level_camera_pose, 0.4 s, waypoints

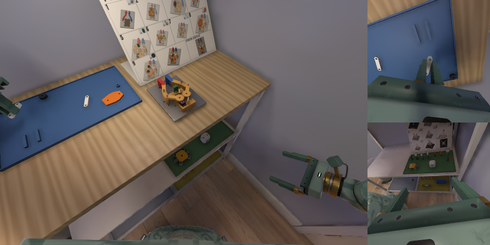R 349 538 181, -64 52 56, 65 -2 76, 110. L -504 338 278, 0 100 0, -99 0 -13, 12. Base. Camera 1235, 0 82 57, 100 0 0
R587635295436552556565498576110 L374585320500600500401500487012 B500500500

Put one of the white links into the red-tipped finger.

L401579326501600500405501530000
